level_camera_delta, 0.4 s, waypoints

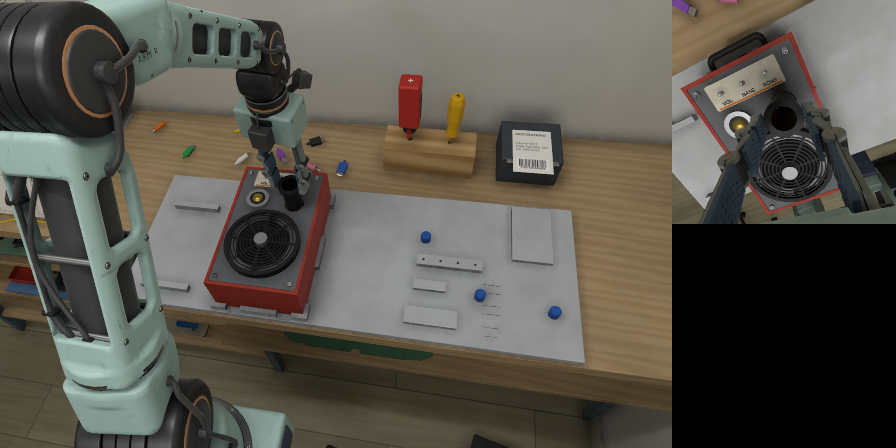R -148 686 577, 0 100 0, 94 0 -35, 45. Base. Camera 862, -7 82 57, 100 9 0

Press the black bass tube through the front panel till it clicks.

R500519500500500500491 B500500500
